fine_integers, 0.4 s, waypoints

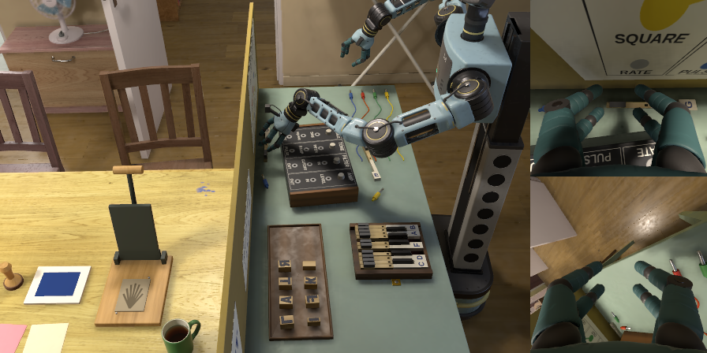R 400 -397 131, 44 -11 -89, -78 44 -44, 42, tips 19 -29 131, 19 29 131, -19 29 131, -19 -29 131. L 687 92 79, 63 5 -77, 8 -100 0, 42, tips 19 29 131, 19 -29 131, -19 -29 131, -19 29 131. Base. Camera 464 1571 1264, 12 -73 -67, -99 -12 -4
40004,-39669,13066,-14340,23772,-4742,4160,1854,-2886,13122,1857,2895,13102,-1857,2869,13065,-1857,-2862,13102,68749,9240,7864,-29285,-1143,-10471,4176,1897,2904,13142,1857,-2891,13075,-1857,-2915,13113,-1857,2892,13102,0,0,0

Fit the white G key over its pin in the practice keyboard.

40016,-39680,13061,-14339,23766,-4739,4165,1854,-2882,13124,1857,2973,13103,-1857,2904,13071,-1857,-2897,13108,69998,9600,4434,-29246,-1290,-10591,4167,1894,2899,13084,1857,-2849,13077,-1857,-2860,13083,-1857,2848,13045,8,18,1
